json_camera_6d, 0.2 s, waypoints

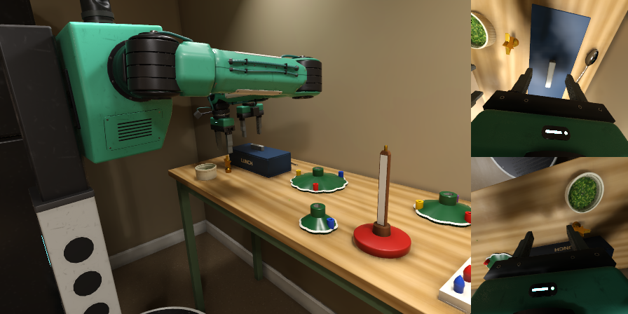R -42 -33 1117, 9 96 27, -51 -19 84, 70. L 71 -105 1251, 9 96 27, 83 -22 51, 70. Base. Camera 393, -9 -96 -27
{"right": {"position": [-0.042, -0.033, 1.117], "rotation": [-0.853, 0.212, -0.478, -0.515, -0.186, 0.837], "gripper": 0.070}, "left": {"position": [0.071, -0.105, 1.251], "rotation": [-0.547, -0.181, 0.817, 0.832, -0.220, 0.509], "gripper": 0.070}, "base": [0.000, 0.000, 0.000]}

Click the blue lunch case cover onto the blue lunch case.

{"right": {"position": [-0.043, -0.033, 1.118], "rotation": [-0.852, 0.215, -0.477, -0.515, -0.188, 0.836], "gripper": 0.070}, "left": {"position": [0.011, -0.156, 1.290], "rotation": [-0.548, -0.184, 0.816, 0.832, -0.216, 0.510], "gripper": 0.070}, "base": [0.000, 0.000, 0.000]}
